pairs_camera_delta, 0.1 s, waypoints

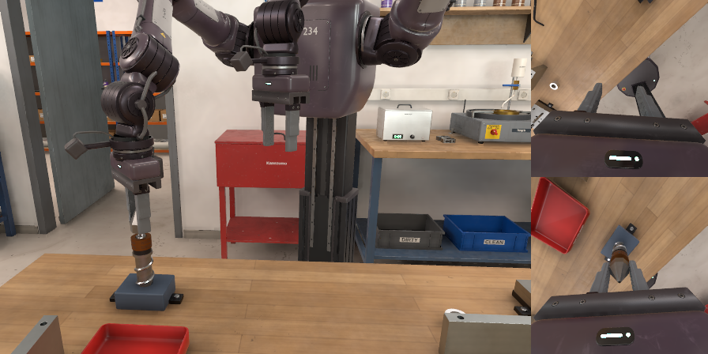R -222 80 679, 0 96 28, -61 -22 76, 31. L 26 -65 716, 1 96 27, -59 -22 78, 57. Base. Camera 419, 0 -96 -27

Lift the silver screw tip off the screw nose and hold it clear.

R: position x=-3 y=-19 z=-4 rotation rx=-0.1 ry=+0.3 rz=+0.1 grip=-31 | L: position x=-5 y=+2 z=-1 rotation rx=+0.1 ry=+0.5 rz=+0.2 grip=-6 | base forward=+0 left=+0 turn_left=+0.0
